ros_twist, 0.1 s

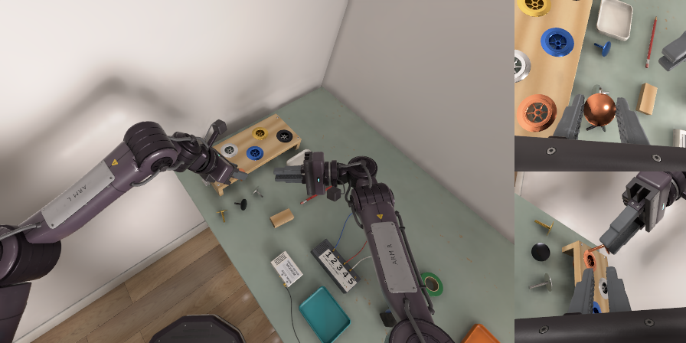R 586 -315 970, 16 94 -31, 40 23 89, 14. L 604 -202 956, 24 -55 -80, -75 -63 21, 36. Camera 259 -226 1544, 51 -4 -86, -2 -100 4

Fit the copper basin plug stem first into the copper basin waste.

right_twist: {linear: {x: 0.001, y: -0.032, z: 0.008}, angular: {x: -0.02, y: 0.21, z: -0.24}}
right_gripper: {position: 0.027}
left_twist: {linear: {x: 0.124, y: 0.123, z: -0.019}, angular: {x: 0.47, y: -0.20, z: 0.26}}
left_gripper: {position: 0.000}
